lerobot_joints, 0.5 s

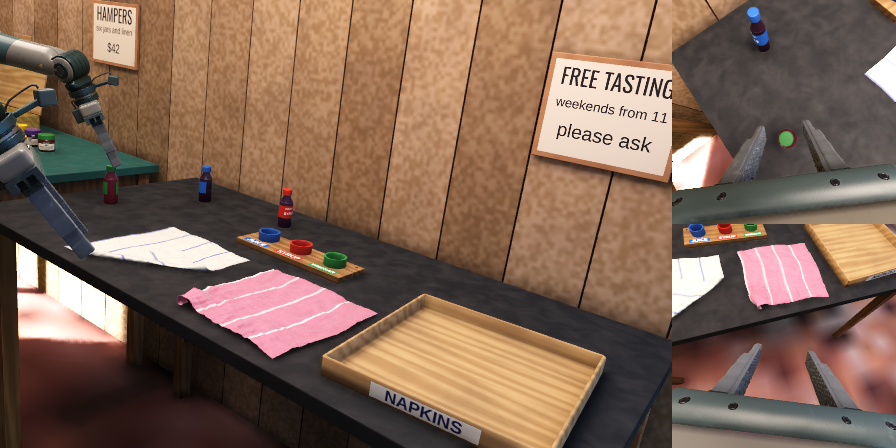R joints 73 82 -71 123 -115 67 -134, 590 -463 169, 57 0 -82, 0 -100 0, 72. L joints 91 47 -95 91 -107 66 -137, 763 305 121, 42 -4 -91, -10 -100 0, 60. Torso joints 669. Base. Camera 485 -1411 501, 48 83 -28, 88 -46 12
{"right_j1.pos": 72.8, "right_j2.pos": 81.6, "right_j3.pos": -71.0, "right_j4.pos": 122.9, "right_j5.pos": -115.2, "right_j6.pos": 66.8, "right_j7.pos": -134.4, "right_grip.pos": 56, "left_j1.pos": 90.8, "left_j2.pos": 46.6, "left_j3.pos": -95.2, "left_j4.pos": 91.0, "left_j5.pos": -106.5, "left_j6.pos": 66.1, "left_j7.pos": -137.0, "left_grip.pos": 47, "t1.pos": 668.6, "forward.pos": 0.0, "left.pos": 0.0, "turn_left.pos": 0.0}

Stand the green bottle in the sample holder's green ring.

{"right_j1.pos": 72.8, "right_j2.pos": 81.6, "right_j3.pos": -71.0, "right_j4.pos": 122.9, "right_j5.pos": -115.1, "right_j6.pos": 66.8, "right_j7.pos": -134.5, "right_grip.pos": 56, "left_j1.pos": 85.7, "left_j2.pos": 45.7, "left_j3.pos": -96.4, "left_j4.pos": 89.6, "left_j5.pos": -110.6, "left_j6.pos": 61.6, "left_j7.pos": -135.5, "left_grip.pos": 43, "t1.pos": 668.6, "forward.pos": 0.0, "left.pos": 0.0, "turn_left.pos": 0.0}
